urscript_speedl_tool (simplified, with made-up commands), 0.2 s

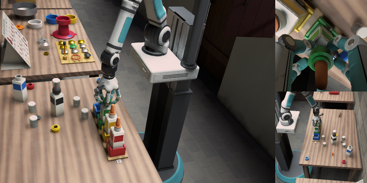R -54 919 1230, 0 100 0, -13 0 99, 48, tips 0 -32 146, 30 -10 146, 19 26 146, -18 27 146, -30 -9 146. Base. Camera 1093, 6 56 82, 99 -11 0

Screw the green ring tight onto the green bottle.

speedl(in_tool([-0.002, 0.000, -0.004, 0.01, 0.00, -1.94]), a=5)
rq_move(176)
set_thumb([0.000, 0.000, 0.000])
set_index([-0.002, 0.001, 0.005])
set_middle([0.000, 0.000, 0.000])
set_ring([-0.005, 0.003, -0.002])
set_little([-0.002, -0.006, 0.001])
set_base([0.000, 0.000, 0.00])
